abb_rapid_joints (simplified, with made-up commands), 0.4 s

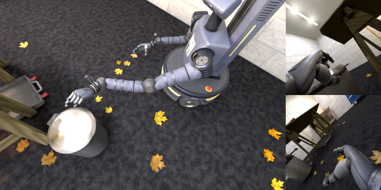R joints -9 30 -10 107 92 -24 20, 492 -144 195, 24 96 -15, 97 -25 -5, 96, tips 15 -12 123, 21 106 124, 4 106 125, -13 107 122, -28 104 102. L joints 59 16 -17 35 -80 -58 95, 781 527 372, 43 80 -42, -20 -37 -91, 33, tips 15 -14 124, 15 -80 125, 6 -44 74, -10 -41 66, -21 -39 59. Torso joints 14. Camera 350 771 1079, 4 -47 -88, -99 -16 3
T_ROB_R: MoveAbsJ [-9.4,29.8,-9.7,107.2,92.2,-23.8,20.4], v10, fine, tool0;
T_ROB_R: g_MoveTo 96.0;
T_ROB_R: Set_thumb [14.9,-12.0,123.1];
T_ROB_R: Set_index [21.1,105.6,124.2];
T_ROB_R: Set_middle [3.9,106.3,125.3];
T_ROB_R: Set_ring [-12.5,106.7,121.6];
T_ROB_R: Set_little [-28.1,104.4,102.2];
T_ROB_L: MoveAbsJ [59.1,16.2,-17.1,34.7,-79.9,-57.8,95.3], v10, fine, tool0;
T_ROB_L: g_MoveTo 33.2;
T_ROB_L: Set_thumb [14.9,-13.5,124.5];
T_ROB_L: Set_index [15.0,-80.0,125.3];
T_ROB_L: Set_middle [6.3,-43.5,74.0];
T_ROB_L: Set_ring [-9.8,-40.7,65.6];
T_ROB_L: Set_little [-21.5,-38.7,59.5];
Set_torso [13.5];

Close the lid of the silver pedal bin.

T_ROB_L: MoveAbsJ [57.6,12.4,-17.8,37.6,-80.4,-62.0,93.2], v150, fine, tool0;
T_ROB_L: g_MoveTo 33.1;
T_ROB_L: Set_thumb [14.7,-13.6,124.5];
T_ROB_L: Set_index [15.2,-80.4,125.3];
T_ROB_L: Set_middle [6.3,-43.5,73.3];
T_ROB_L: Set_ring [-9.8,-40.8,65.7];
T_ROB_L: Set_little [-21.2,-38.6,59.5];
